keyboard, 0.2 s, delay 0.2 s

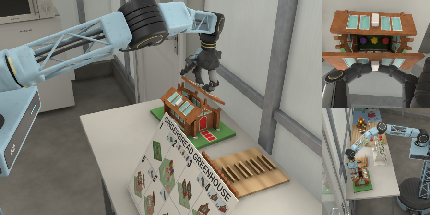R 163 719 1351, -6 100 2, -46 -4 89, 13, tips 0 -22 157, 30 126 155, 0 14 159, -30 124 157. Camera 879, -1 52 86, 100 2 0

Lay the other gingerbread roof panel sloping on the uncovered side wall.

> d1 f11 x13
